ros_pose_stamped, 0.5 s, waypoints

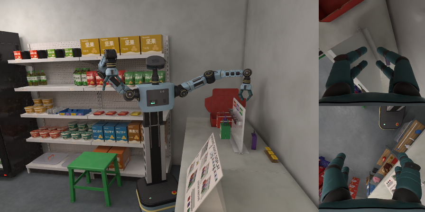R 303 -364 514, 0 0 -100, 0 100 0, 112, tips 19 -66 131, 19 66 131, -19 66 131, -19 -66 131. L 335 700 335, -1 -2 -100, 78 62 -2, 20, tips 19 18 131, 19 -18 131, -19 -18 131, -19 18 131. Base. Camera 1632 -410 701, -93 26 -25, 28 96 -4
right_pose: {position: {x: 0.3032, y: -0.3643, z: 0.5139}, orientation: {x: 0.000, y: -1.000, z: -0.001, w: 0.001}}
right_gripper: {position: 0.1117}
right_thumb: {thumb_x: 0.0186, thumb_y: -0.0659, thumb_z: 0.1311}
right_index: {index_x: 0.0186, index_y: 0.0657, index_z: 0.1312}
right_middle: {middle_x: -0.0186, middle_y: 0.0657, middle_z: 0.1312}
right_ring: {ring_x: -0.0186, ring_y: -0.0657, ring_z: 0.1312}
left_pose: {position: {x: 0.3350, y: 0.7004, z: 0.3354}, orientation: {x: 0.435, y: 0.901, z: -0.012, w: 0.000}}
left_gripper: {position: 0.0201}
left_thumb: {thumb_x: 0.0188, thumb_y: 0.0184, thumb_z: 0.1306}
left_index: {index_x: 0.0186, index_y: -0.0180, index_z: 0.1313}
left_middle: {middle_x: -0.0186, middle_y: -0.0184, middle_z: 0.1306}
left_ring: {ring_x: -0.0186, ring_y: 0.0179, ring_z: 0.1309}
base: {forward: 0.0000, left: 0.0000, turn_left: 0.000}

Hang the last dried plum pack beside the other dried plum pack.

right_pose: {position: {x: 0.3031, y: -0.3644, z: 0.5139}, orientation: {x: 0.000, y: -1.000, z: -0.001, w: 0.002}}
left_pose: {position: {x: 0.3290, y: 0.7379, z: 0.2006}, orientation: {x: 0.294, y: 0.956, z: -0.002, w: -0.001}}
left_gripper: {position: 0.0198}
left_index: {index_x: 0.0186, index_y: -0.0176, index_z: 0.1312}
left_ring: {ring_x: -0.0186, ring_y: 0.0185, ring_z: 0.1309}
base: {forward: 0.0000, left: 0.0001, turn_left: 0.000}
